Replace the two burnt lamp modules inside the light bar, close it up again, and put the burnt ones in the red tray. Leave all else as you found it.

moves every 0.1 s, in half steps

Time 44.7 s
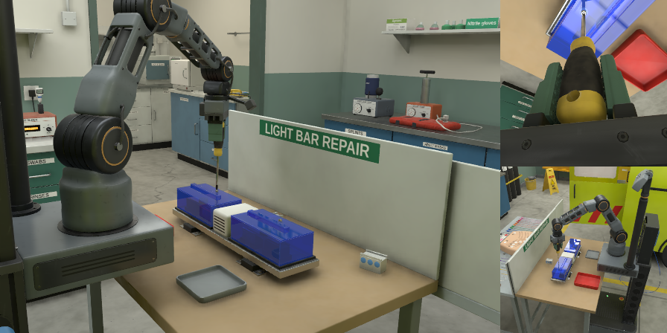C514 R478565592500600500478500402033e442481523

R500500500500610500500
R500504500500570500500
R500508500500518500500
R500508500500456500500
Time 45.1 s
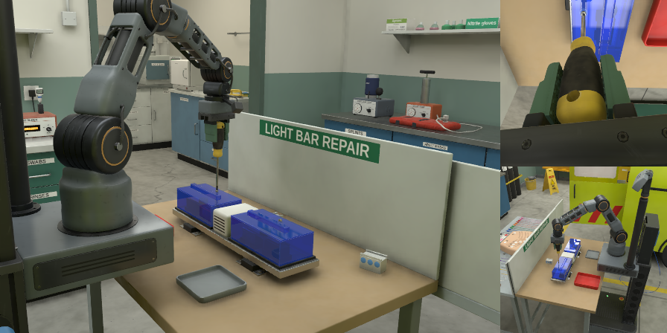C514 R478566592500600500433500426033e443481523

R500504500500410500500
R500504500500386500500
R500504500500380500500
R500504500500380500500
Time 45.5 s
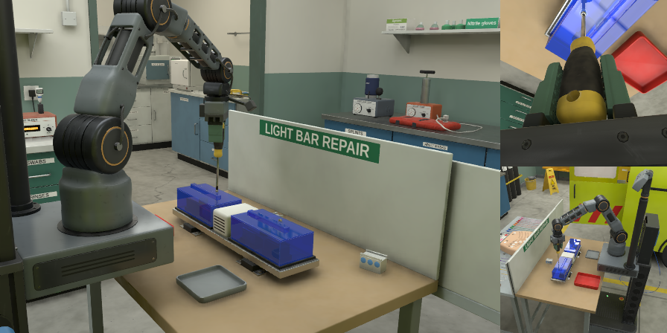C514 R478566592500600500501500400033e443481523

R500504500500380500500
R500504500500380500500
R500504500500380500500
R500504500500380500500
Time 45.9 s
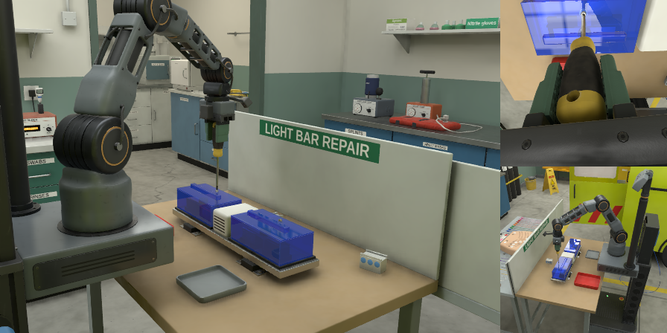C514 R478566592500600500577500436033e443481523

R500504500500380500500
R500504500500380500500
R500504500500380500500
R500504500500378500500
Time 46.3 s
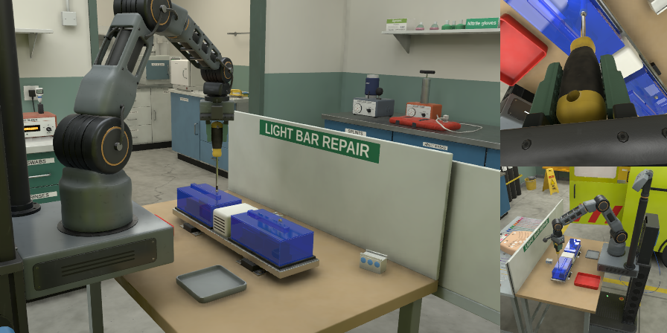C514 R478566592500600500600500507033e443481523

R500504500500378500500
R500504500500380500500
R500504500500380500500
R500504500500380500500
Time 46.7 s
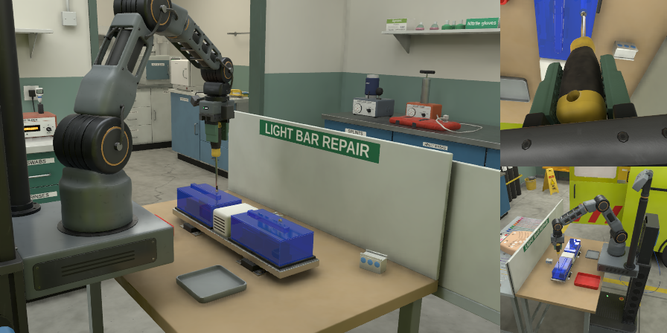C514 R478566592500600500559500581033e443481523

R500504500500380500500
R500504500500380500500
R500504500500380500500
R500504500500380500500
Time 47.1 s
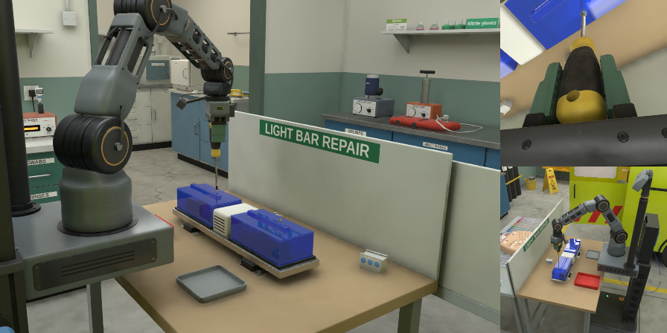C514 R478566592500600500466500594033e443481524

R500504500500388500500
R500504500500428500500
R500504500500470500500
hold
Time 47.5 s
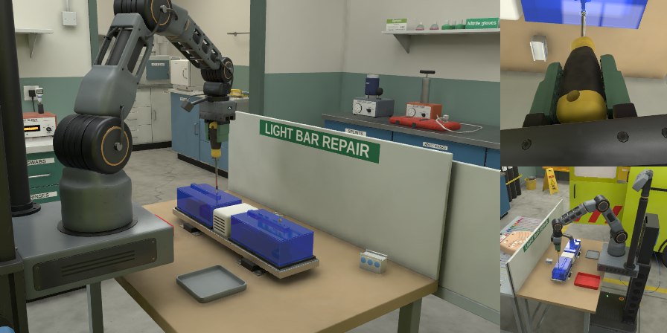C514 R478566592500600500423500564033e443481524

hold
R500498500
R500494500500508500500
R500492500500548500500
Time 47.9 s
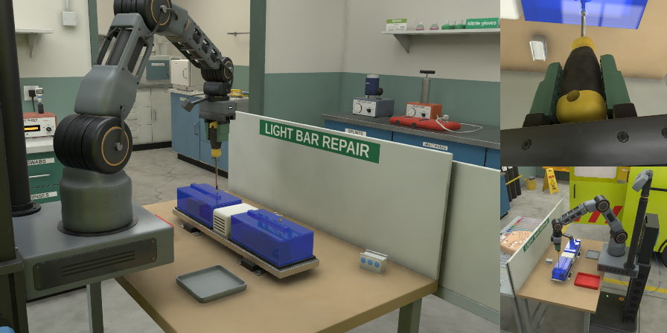C514 R478565592500600500424500565033e443481523

R500496500500592500500
R500498500500614500500
R500500500500616500500
R500500500500618500500
